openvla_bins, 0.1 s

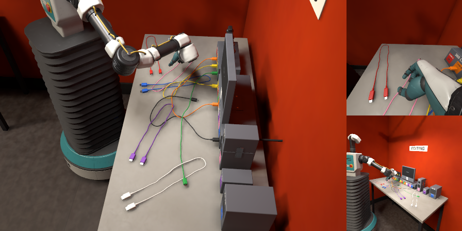R -7 -278 1655, -53 42 73, 34 -68 65, 14, tips 15 26 124, 15 68 125, 7 44 74, -10 40 66, -21 39 60. Base. Camera 1089, 0 -68 -73

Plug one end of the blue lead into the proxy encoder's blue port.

123 132 125 128 115 113 38 128 128 128 128 128 128 128 128 128 128 128 128 128 128 128 128 128 128
